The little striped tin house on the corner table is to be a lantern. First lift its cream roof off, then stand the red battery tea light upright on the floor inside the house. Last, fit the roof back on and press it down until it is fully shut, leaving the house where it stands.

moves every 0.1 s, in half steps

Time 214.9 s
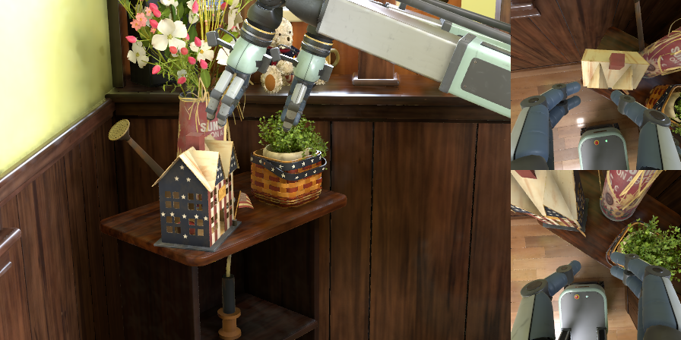C517 R517600668466594504513500599043t500469645i512529646m488529646e561550663 L485586630460591512530500595044t500531646i512470646m488470646e531539614

done
